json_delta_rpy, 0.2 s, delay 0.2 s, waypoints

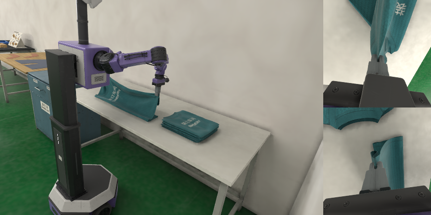R 462 -294 188, -5 0 -100, -100 -2 5, 4. L 450 313 188, -5 0 -100, -100 -2 5, 3. Base. Camera -669 -1258 696, 72 58 -38, 65 -75 9

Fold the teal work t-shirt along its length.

{"right": {"position": {"x": 33.8, "y": 0.6, "z": -37.3}, "rotation": {"roll": 0.1, "pitch": 1.6, "yaw": 0.0}, "grip": 0.01}, "left": {"position": {"x": 32.9, "y": 0.6, "z": -36.9}, "rotation": {"roll": 0.2, "pitch": -3.0, "yaw": -0.4}, "grip": 0.01}, "base": {"forward": 0.0, "left": 0.0, "turn_left": 0.1}}
